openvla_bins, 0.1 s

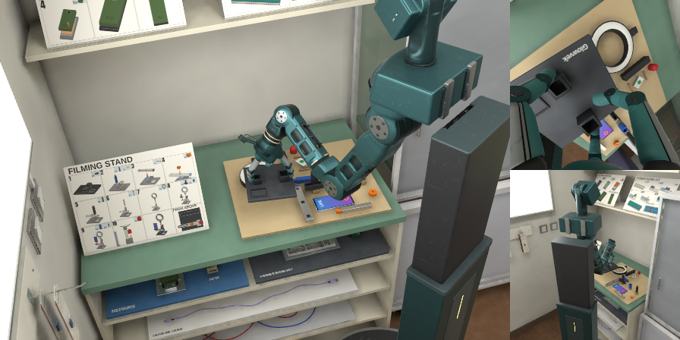R 45 -11 1903, 2 51 86, 79 -54 30, 88, tips 0 -73 152, 4 3 140, -68 39 153. Base. Camera 1375, -7 -77 -64

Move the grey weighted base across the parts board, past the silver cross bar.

121 133 127 128 123 124 126 128 128 128 128 128 128 128 128 128 128 128 128
